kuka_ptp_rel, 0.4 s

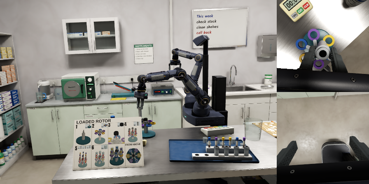R joints 43 -25 3 87 -25 92 40, 171 -495 422, 1 -28 -96, -100 -4 0, 110. L joints 3 41 -13 48 -15 78 26, 617 396 235, 13 11 -98, 62 -78 -1, 31. Torso joints 588. Base. Camera 662 2105 690, -2 -98 -19, -100 3 -4

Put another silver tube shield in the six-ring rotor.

R: PTP_REL {A1 -0.01, A2 -0.02, A3 -0.05, A4 0.01, A5 0.01, A6 -0.02, A7 -0.04}
L: PTP_REL {A1 -0.20, A2 3.24, A3 0.22, A4 2.02, A5 -0.07, A6 -4.63, A7 1.02}
L: GRIP(26.8)
